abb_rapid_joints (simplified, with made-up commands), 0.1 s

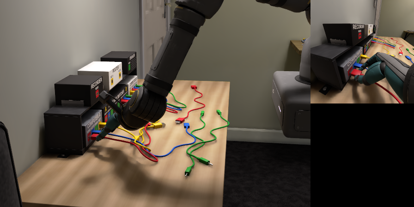R joints -19 66 5 87 86 -57 24, 591 53 801, 71 -5 -70, -1 -100 6, 7, tips 12 25 104, 13 52 106, 6 37 53. Torso joints 580. Base. Camera 283 1009 1165, 17 -95 -28, -98 -17 -1
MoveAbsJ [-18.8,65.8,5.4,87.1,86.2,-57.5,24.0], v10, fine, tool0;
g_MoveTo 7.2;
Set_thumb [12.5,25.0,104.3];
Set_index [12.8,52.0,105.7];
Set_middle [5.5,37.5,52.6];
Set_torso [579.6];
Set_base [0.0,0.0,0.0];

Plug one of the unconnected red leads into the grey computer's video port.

MoveAbsJ [-18.8,66.1,5.4,86.6,86.2,-57.4,23.8], v20, fine, tool0;
g_MoveTo 0.0;
Set_thumb [14.5,40.0,99.3];
Set_index [15.8,36.0,99.7];
Set_middle [5.5,37.6,52.6];
Set_base [0.1,-0.1,0.0];
